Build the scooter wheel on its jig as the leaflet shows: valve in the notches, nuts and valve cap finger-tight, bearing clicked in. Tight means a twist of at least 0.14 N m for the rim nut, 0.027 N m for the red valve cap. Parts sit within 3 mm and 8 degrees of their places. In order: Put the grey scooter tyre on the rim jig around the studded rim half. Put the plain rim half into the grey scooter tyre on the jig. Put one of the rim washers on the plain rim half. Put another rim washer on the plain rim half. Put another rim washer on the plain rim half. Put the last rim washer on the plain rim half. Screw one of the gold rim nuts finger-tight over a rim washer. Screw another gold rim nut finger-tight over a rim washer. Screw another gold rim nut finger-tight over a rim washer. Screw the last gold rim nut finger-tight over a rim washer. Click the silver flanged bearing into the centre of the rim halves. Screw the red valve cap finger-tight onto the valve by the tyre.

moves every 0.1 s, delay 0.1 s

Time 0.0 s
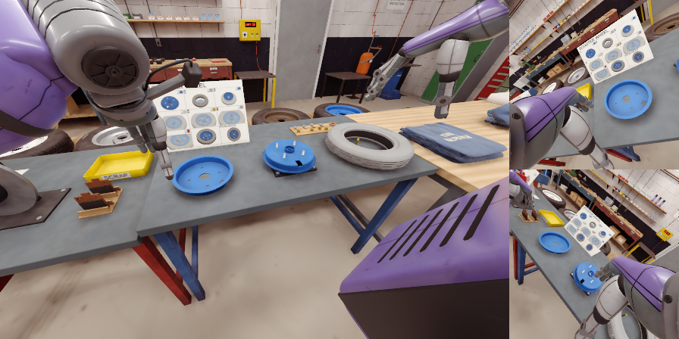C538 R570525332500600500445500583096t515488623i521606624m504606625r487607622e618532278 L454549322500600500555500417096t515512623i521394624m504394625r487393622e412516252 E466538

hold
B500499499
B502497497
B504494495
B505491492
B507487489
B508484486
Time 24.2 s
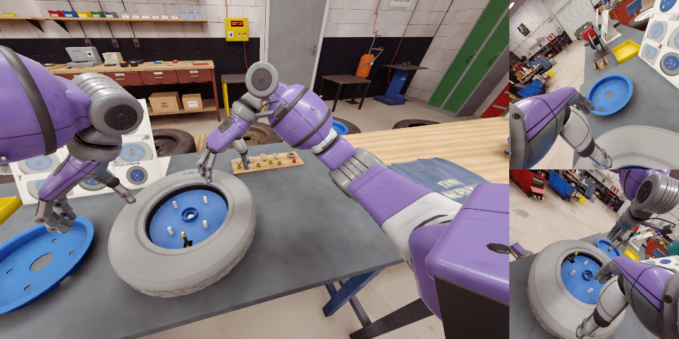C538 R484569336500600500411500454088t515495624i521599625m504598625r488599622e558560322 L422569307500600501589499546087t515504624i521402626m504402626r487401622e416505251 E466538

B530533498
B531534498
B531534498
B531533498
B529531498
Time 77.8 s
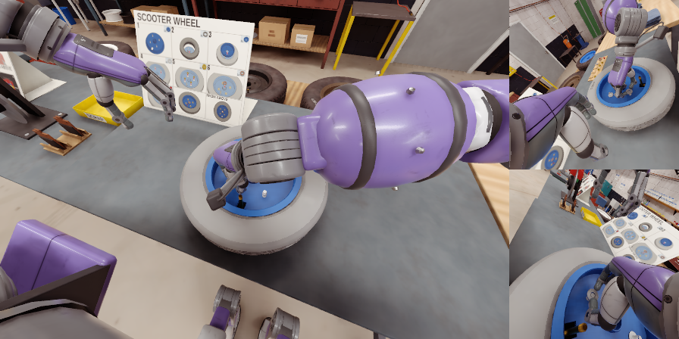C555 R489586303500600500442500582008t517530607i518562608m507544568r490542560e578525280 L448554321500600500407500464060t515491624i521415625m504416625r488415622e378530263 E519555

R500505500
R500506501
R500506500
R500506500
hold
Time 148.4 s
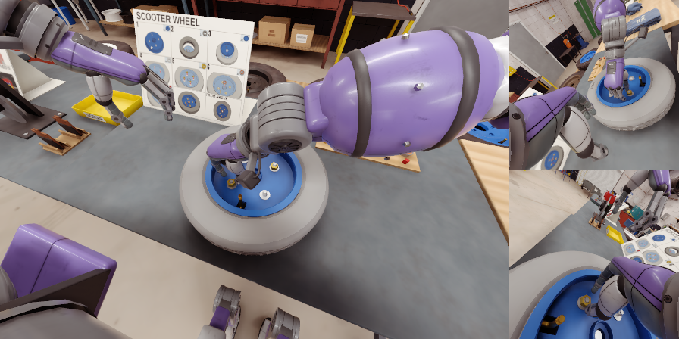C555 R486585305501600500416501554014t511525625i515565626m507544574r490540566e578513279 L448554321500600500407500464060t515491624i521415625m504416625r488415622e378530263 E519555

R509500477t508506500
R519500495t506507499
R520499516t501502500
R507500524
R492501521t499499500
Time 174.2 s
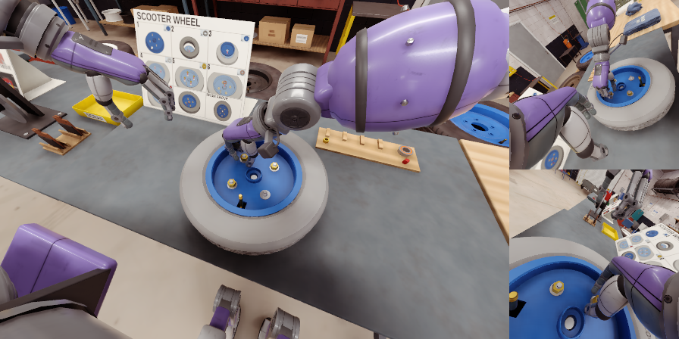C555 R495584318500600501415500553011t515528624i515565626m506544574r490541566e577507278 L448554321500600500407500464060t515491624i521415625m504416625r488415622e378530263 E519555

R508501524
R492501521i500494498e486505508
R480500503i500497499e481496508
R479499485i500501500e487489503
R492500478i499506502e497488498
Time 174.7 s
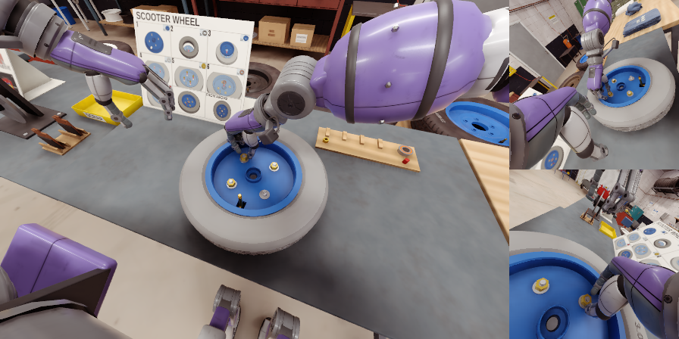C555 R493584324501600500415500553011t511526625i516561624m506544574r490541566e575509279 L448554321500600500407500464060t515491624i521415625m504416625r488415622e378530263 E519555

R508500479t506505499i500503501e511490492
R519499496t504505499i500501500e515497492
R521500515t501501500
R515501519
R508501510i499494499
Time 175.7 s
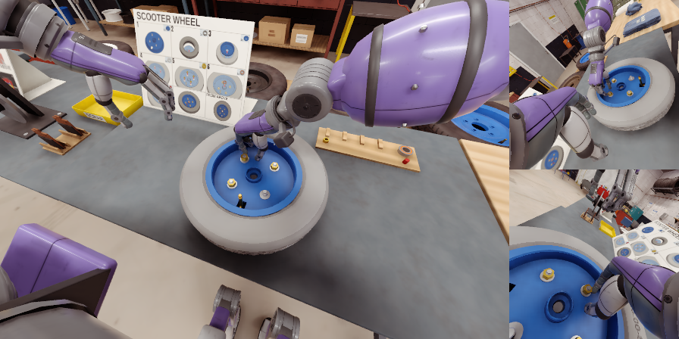C555 R499584323500600500416500553011t515528625i515565625m506544574r490541566e580508277 L448554321500600500407500464060t515491624i521415625m504416625r488415622e378530263 E519555

R478500501
R480500484e486488503
R492500477i499505501e500489497
R508500479e515500493
R520500497t503504499e521507492
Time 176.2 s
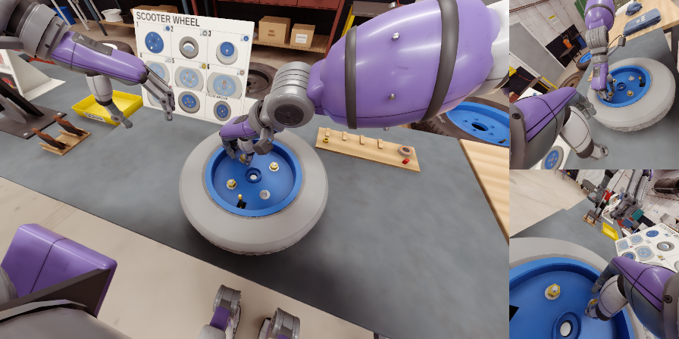C555 R492584319500600500415500553013t514526625i515565626m506544574r490541566e575506279 L448554321500600500407500464060t515491624i521415625m504416625r488415622e378530263 E519555

R521500516t501501500
R507500524
R491501521t499500500i500494499
R481500503
R480500484e488490503
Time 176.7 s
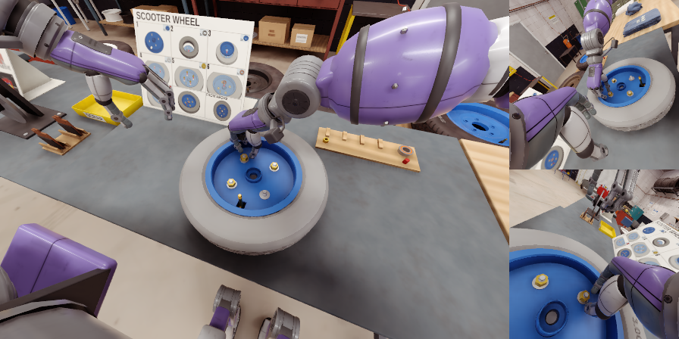C555 R495584325500600500415500553009t515528625i516561625m506544574r490541566e577511278 L448554321500600500407500464060t515491624i521415625m504416625r488415622e378530263 E519555

R492500477i499505501e497487498
R508500479t506504499e511489492
R519499496t504504499
R520500515t501501500
R508501524i500499499
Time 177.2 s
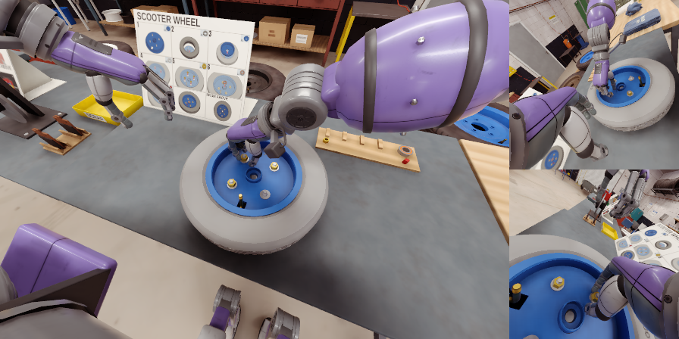C555 R496584319500600500415500553013t515529624i515569626m506544574r490541566e579507277 L448554321500600500407500464060t515491624i521415625m504416625r488415622e378530263 E519555

R491501521i500494498
R480500503i500497499
R479500484e487489503
R492500477i499506502e496486498
R508500479e510488492
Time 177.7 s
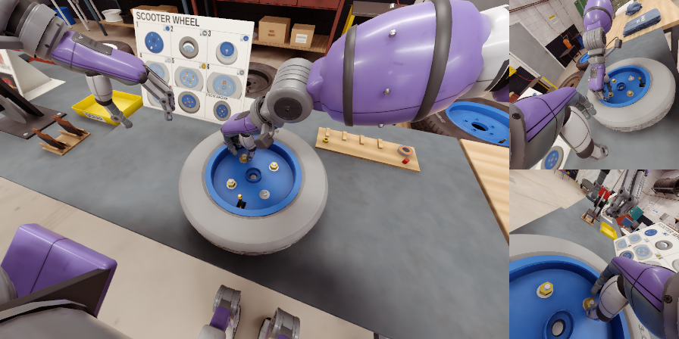C555 R492585321501600500415500553015t511523625i515563625m506544574r490541566e575508279 L448554321500600500407500464060t515491624i521415625m504416625r488415622e378530263 E519555

R519499497t503504499i500501500
R520500516t501501500
R507501524
R491501520i500494499
R480500502
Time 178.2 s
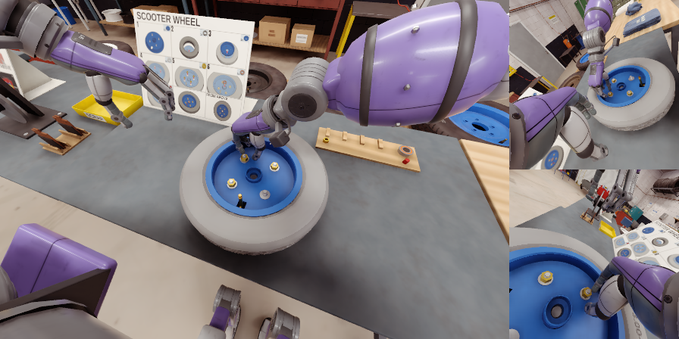C555 R497585324500600500415500553011t515529624i515566625m506544574r490541566e579508277 L448554321500600500407500464060t515491624i521415625m504416625r488415622e378530263 E519555

R480499484e486488503
R492500478t501501500i499505501e498486497
R508500479t506504500e512495493
R519499496t504505499e521507492
R520500515t501501500e516514496
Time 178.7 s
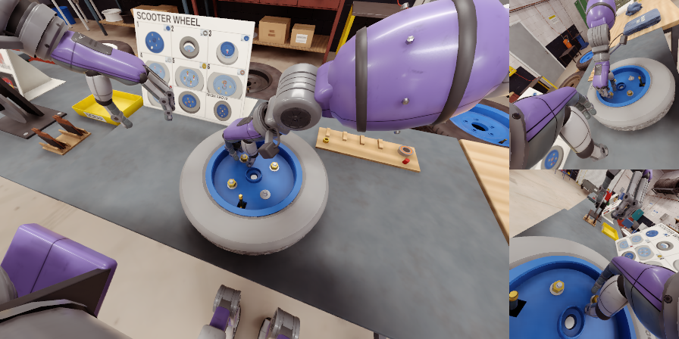C555 R495584318500600501415500553012t515528625i515565625m506544574r490541566e577506278 L448554321500600500407500464060t515491624i521415625m504416625r488415622e378530263 E519555

R509501517
R493501506i499494499
R487500497i500495499
R492499497i500498500
hold
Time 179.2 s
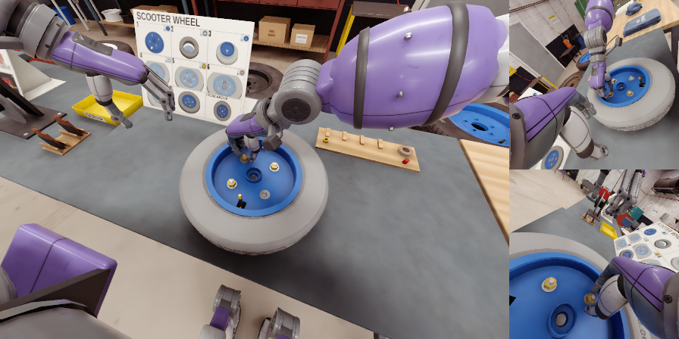C555 R495584321500600500415500553011t515528625i515565625m506544574r490541566e578509278 L448554321500600500407500464060t515491624i521415625m504416625r488415622e378530263 E519555

Ri500501500
hold
R500500500500495500500
R500500500500488500500
R500501500500489500500
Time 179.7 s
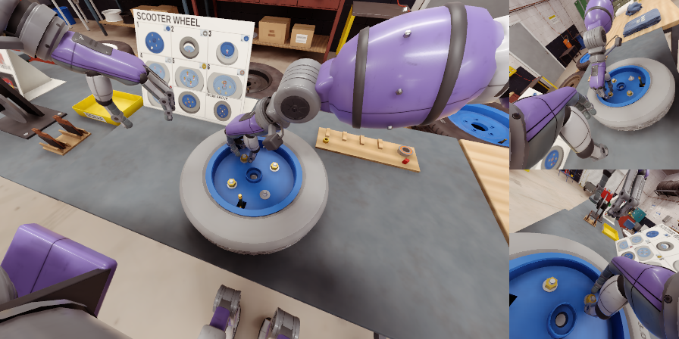C555 R494584321500600500413500549011t515528625i515565625m506544574r490541566e578510278 L448554321500600500407500464060t515491624i521415625m504416625r488415622e378530263 E519555

R500500501500495500500
R500500500
hold
Rt500502500
Rt499506499i500496500
R501501500
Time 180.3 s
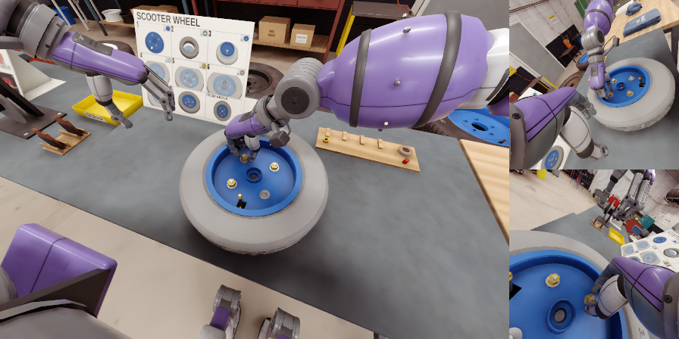C555 R494584321500600500409500542010t516529625i515565625m506544574r490541566e579513279 L448554321500600500407500464060t515491624i521415625m504416625r488415622e378530263 E519555

R501501500500503501500t499501500i500496500
R500500500500508501500i501495500e497489499
R500500500499510500500t500499500
R499500500499508500500t501508498i501494498
R500500500500507500500t502517494i502485494m500500497r500500497
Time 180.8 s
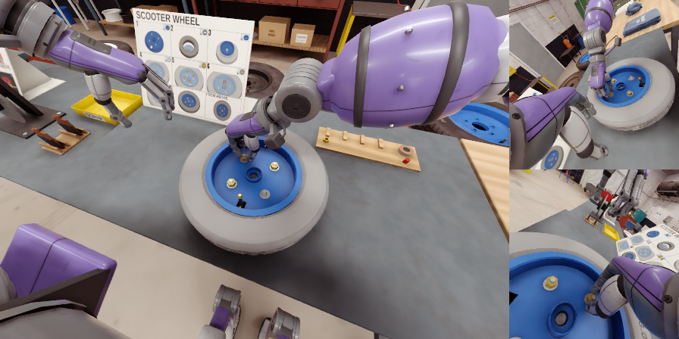C555 R495584321500600500414500552007t514530625i516560626m506544574r490541566e578510278 L448553320500600500407500464060t515491624i521415625m504416625r488415622e378530263 E519555

R500500500500507500500t503526490i504478490
R500499500500507500500i504478490m500500497r500500497e500499500
R500499500500507500500t504525491i503477490m500500497r500500497e502503500
R499499500500507500500m500500497
R499499500500507500500m500500497r500500497
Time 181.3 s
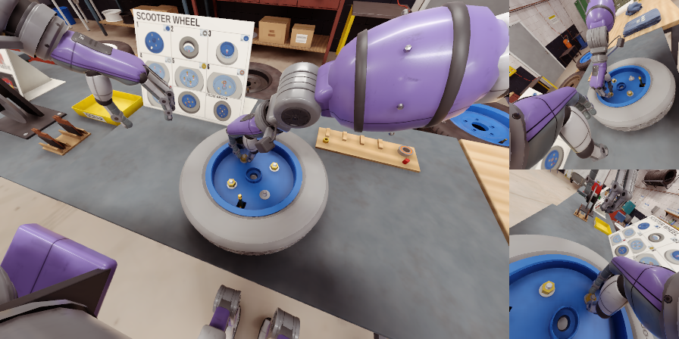C555 R495585321500600500422500563003t513533624i521558625m506544570r490541561e577508278 L448554320500600500407500464060t515491624i521415625m504416625r488415622e378529263 E519555

R499499499500507500500t507524491i498478490m500500497r500500497
R499499499500506500500
R499500500500506499500t511524491m500500497r500501498
R500500501500507499500
R501499501500507500500t509526490i504479491m500500497r500501498
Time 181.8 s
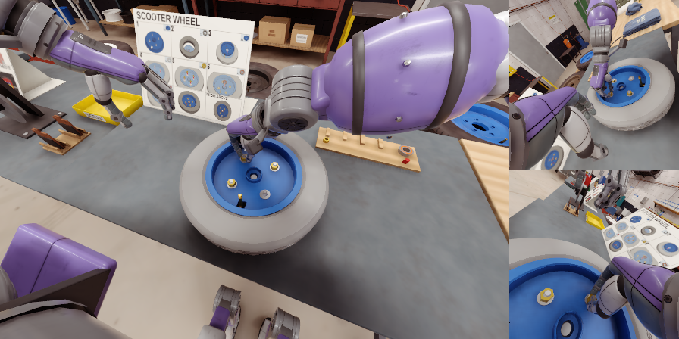C555 R495584321500600500431500572004t513533624i516558625m506544565r490541558e577508278 L448553321500600500407500464060t515491624i521415625m504416625r488415622e378530263 E519555

R500499500501507500500
R500499500501507500500
R500500500500507500500m500501499r499501499
R500500500500507500500
R500499500500507500500
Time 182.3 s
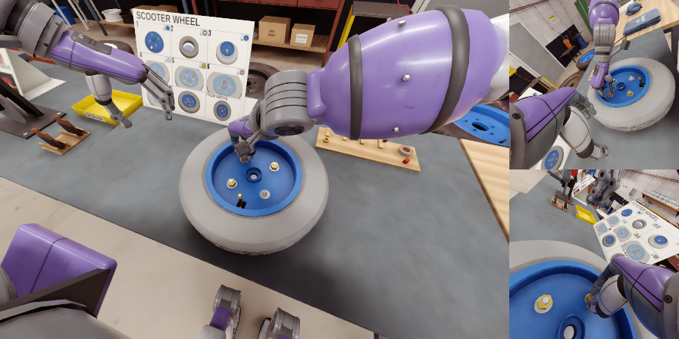C555 R495584321500600500440500580004t514533624i516559625m507545563r490542556e576509279 L448553321500600500407500464060t515491624i521415625m504416625r488415622e378530263 E519555

R500500501500507500500
R500500500500507500500
R500499500500506500500
hold
hold
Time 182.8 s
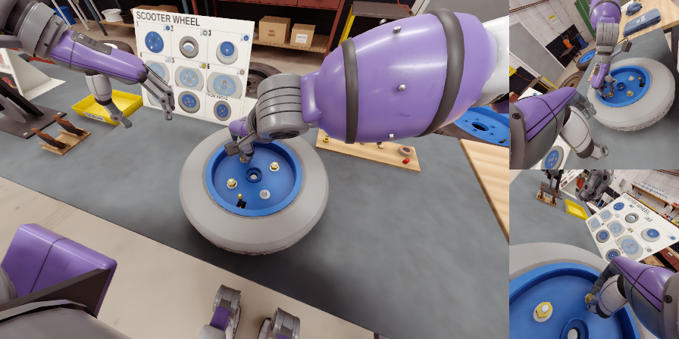C555 R495584321500600500450500587004t513533624i517558625m507545563r489543555e575510279 L448553321500600500407500464060t515491624i521415625m504416625r488415622e378530263 E519555

Rt509523491i503481491
Rt504511497i501491497
Rt500499500i499500500
Ri499501500
Rt500498500i499501500
Rt501499500i500502500
Rt501497500i500504500
Rt502495500i500506500m500499505r500498505
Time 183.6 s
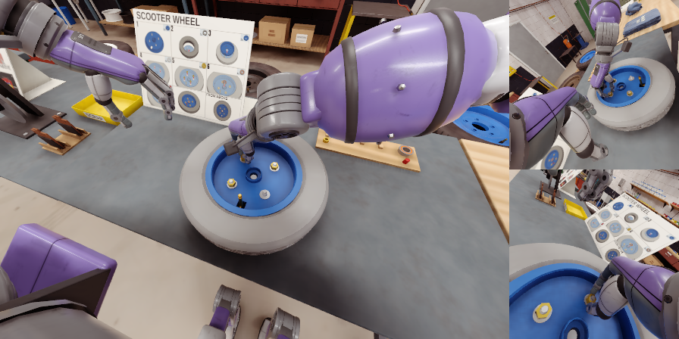C555 R495584322500600500450500587009t513530624i516562626m507545563r489543555e575510279 L448553321500600500407500464060t515491624i521415625m504416625r488415622e378530263 E519555

Rt502497500i499505500m500499504r500499505
Rm500498508r501499505
Rm500499507r501499506
R500492500t500501500
R500481500r500499504e499484496
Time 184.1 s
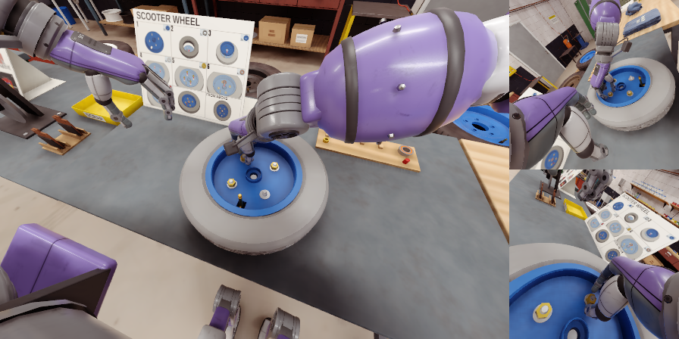C555 R495584321500600500450500587014t515526624i515567626m507543572r490541563e575510279 L448553321500600500407500464060t515491624i521415625m504416625r488415622e378530263 E519555

R504469501500499500500m500501502
R509460504500497500500
R522468510500492500500
R537484517500487500500
R548496521500484501500
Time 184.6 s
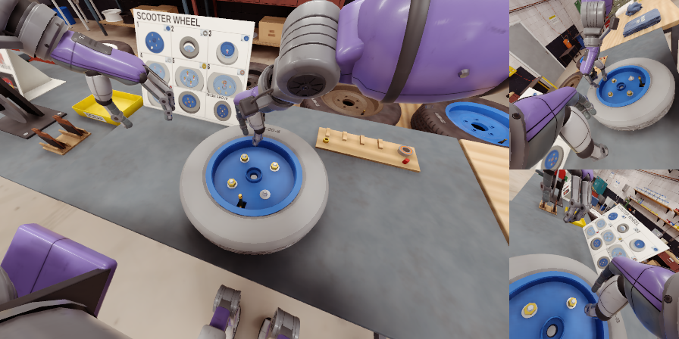C555 R502568324500600500443500582014t515527624i515567626m507544574r490540566e580501274 L448554321500600500407500464060t515491624i521415625m504416625r488415622e378530263 E519555

R550500522501483501500
R550500523501483500500
R550501522501483500500
R548505521501483500500
R547510521501484500500e506526500
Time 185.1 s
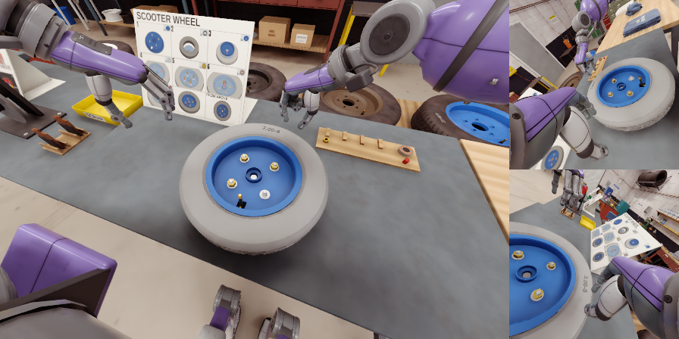C555 R528568336498600501421498561014t515527624i515567626m507544574r490540566e596513267 L448554321500600500407500464060t515491624i521415625m504416625r488415622e378530263 E519555

R546516521500484500500e500526503
R544521520500484500500e493524508
R544525520501485500500
R542526520501485500500
R532529514500489500500
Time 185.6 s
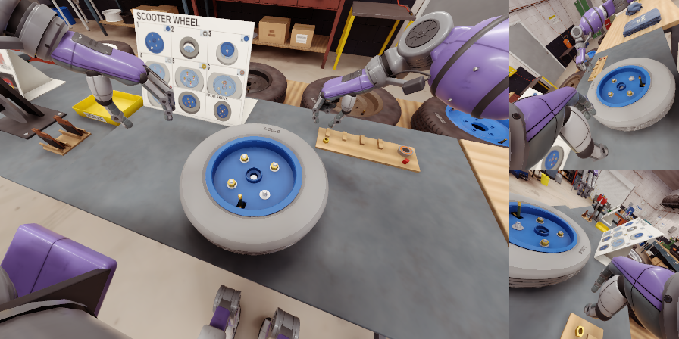C555 R553578347496600501407496535014t515527624i515567626m507544574r490540566e595527269 L448554321500600500407500464060t515491624i521415625m504416625r488415622e378530263 E519555

R519533508501493500500
R510527504501496499500
R504514502
R501504501
hold
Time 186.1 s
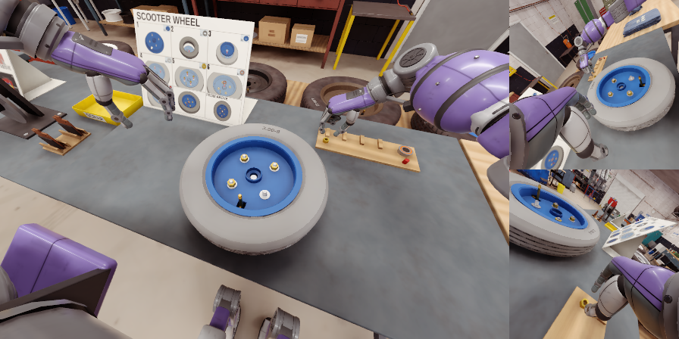C555 R560591351495600501404495526014t515527624i515567626m507544574r490540566e586536275 L448554321500600500407500464060t515491624i521415625m504416625r488415622e378530263 E519555

R500500500
hold
hold
R499504501
R499511501
R499514500
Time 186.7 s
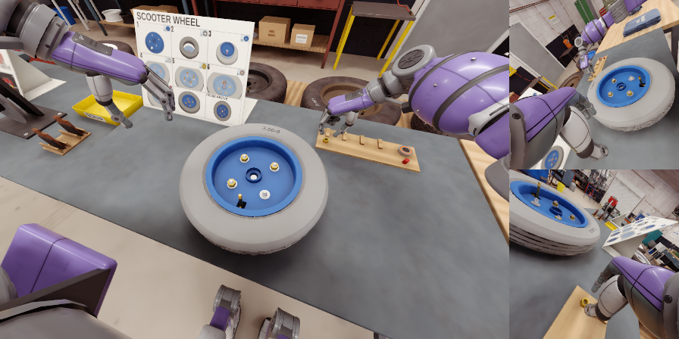C555 R560592351496600501404496526014t515527624i515567626m507544574r490540566e586536275 L448554321500600500407500464060t515491624i521415625m504416625r488415622e378530263 E519555

R500513500
R500510500
R499507500
R500504500
hold
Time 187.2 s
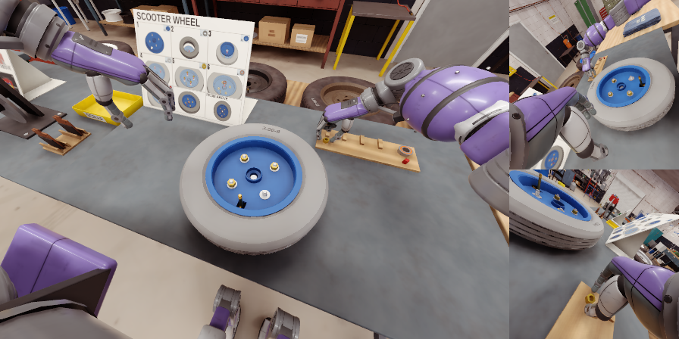C555 R560597351496600501404495526013t515527624i515567626m507544574r490540566e585540275 L448554321500600500407500464060t515491624i521415625m504416625r488415622e378530263 E519555

hold
Rt500501500i499499500
R500502500t500505500i500495500
hold
Rt500505500i500494500
Rt500505500i500494500
Rt500505500i500494500
Rt500506500
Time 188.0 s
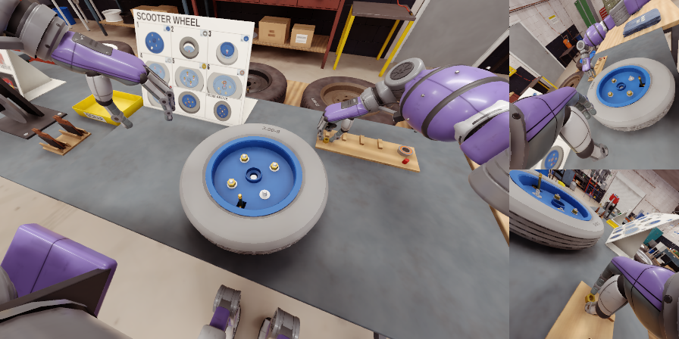C555 R560597351496600501404496526007t515530625i515561626m507544574r490540566e584540276 L448554321500600500407500464060t515491624i521415625m504416625r488415622e378530263 E519555

Rt501506498i501495498
Rt501510497i502492497m500500498r500501498
Rt501514495i502488495m500500497r500500497
Rt501513496r500500497
R500498500t501514496m500500497r500500497
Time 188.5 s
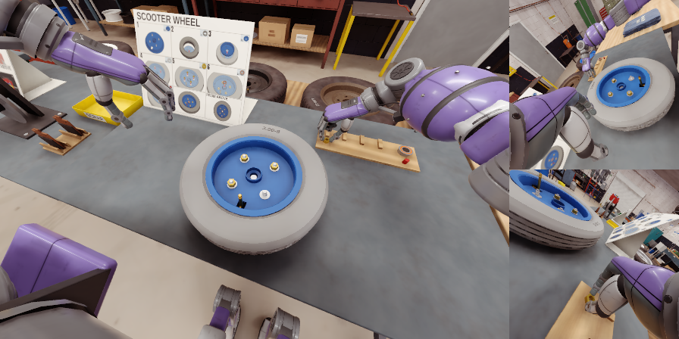C555 R560597351496600501404496526005t515531625i516558625m507544573r490541564e584540275 L448554321500600500407500464060t515491624i521415625m504416625r488415622e378530263 E519555

R500492500m500500497r500500497
R499481500m500500497
R498470498m500500497r500501497e509481499
R491466491499498500500
R481466480499495500500m500500497r500501497
